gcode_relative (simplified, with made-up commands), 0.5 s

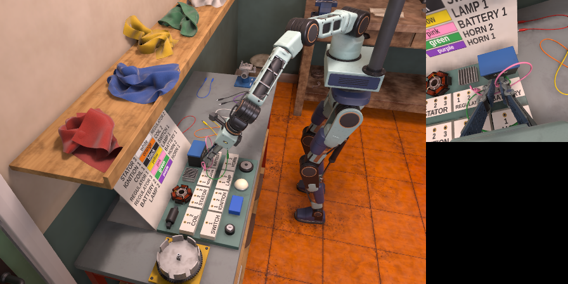R 513 569 863, 52 -1 -86, 0 -100 1, 15. Base. Camera 243 1424 1721, 21 -72 -66, -97 -25 -3

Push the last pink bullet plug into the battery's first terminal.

G91 G1 X5.7 Y0.0 Z9.8 A0.0 B0.0 C0.0 S15.0
